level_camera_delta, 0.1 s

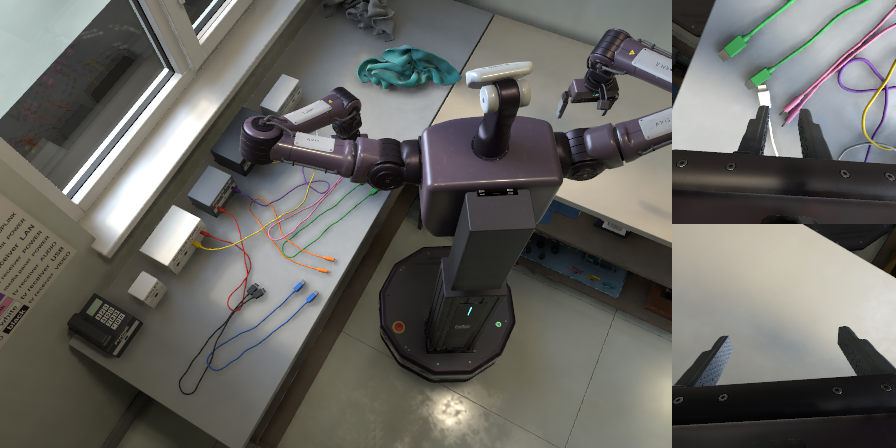R 584 1328 947, 0 100 0, -100 0 -1, 110. L -75 1465 899, 0 100 0, -100 0 0, 30. Base. Camera 1561, -8 90 42, 100 8 0

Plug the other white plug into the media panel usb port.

R500500500500500500500 L517502510500491500500 B500500500
